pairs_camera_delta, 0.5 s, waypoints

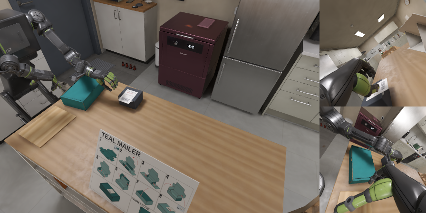R -599 -105 1007, -4 70 72, 80 -41 44, 68, tips 72 -30 100, 22 57 125, 5 50 122, -12 50 118, -27 89 109. L -282 -107 1076, 59 72 35, -70 25 66, 28, tips 15 -25 125, 21 -68 125, 4 -69 125, -13 -69 122, -28 -70 109. Base. Camera 1702, 3 -70 -71

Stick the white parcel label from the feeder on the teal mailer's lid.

R: position x=+0 y=+0 z=+0 thumb thumb_x=+0 thumb_y=-1 thumb_z=-1 index index_x=+0 index_y=+0 index_z=+0 middle middle_x=+0 middle_y=+1 middle_z=+0 ring ring_x=+0 ring_y=+1 ring_z=+0 little little_x=+0 little_y=+0 little_z=+0 | L: position x=+22 y=+52 z=+45 rotation rx=-1.4 ry=+3.1 rz=-3.3 grip=+1 thumb thumb_x=+0 thumb_y=+0 thumb_z=+0 little little_x=+0 little_y=+0 little_z=+0 | base forward=+0 left=+0 turn_left=+0.0
